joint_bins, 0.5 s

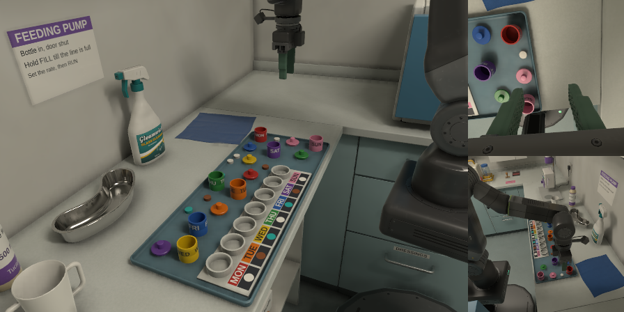R joints 0 24 84 0 73 -6, 518 -69 1085, 0 -1 -100, 11 -99 1, 49. Torso joints 471. Camera 72 831 1371, 51 -71 -49, -83 -56 -5

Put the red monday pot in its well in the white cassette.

105 164 131 129 90 144 114 128
